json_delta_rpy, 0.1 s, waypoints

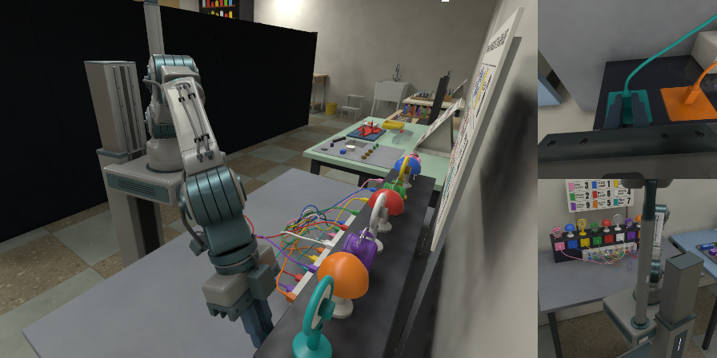R 634 -490 141, 39 -9 -92, 21 98 -1, 12. Camera 728 -752 526, -32 85 -42, 93 37 4

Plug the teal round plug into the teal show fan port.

{"arm": {"position": {"x": -1.8, "y": -0.1, "z": 0.8}, "rotation": {"roll": 0.0, "pitch": 0.2, "yaw": -0.1}, "grip": 0.24}}
